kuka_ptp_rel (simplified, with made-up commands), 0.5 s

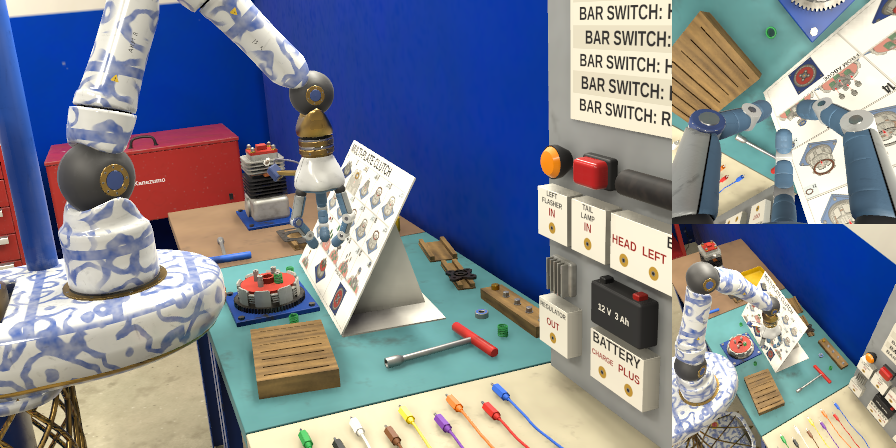R joints -30 18 -26 125 12 39 -20, 416 45 965, 0 0 -100, 96 27 0, 28, tips 0 -22 146, 19 11 146, -18 10 146. Torso joints 576. Base. Camera 111 -1178 1355, 25 93 -28, 96 -28 -9

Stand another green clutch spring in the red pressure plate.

PTP_REL {A1 12.68, A2 1.76, A3 -2.71, A4 -13.05, A5 0.18, A6 11.86, A7 -13.47}
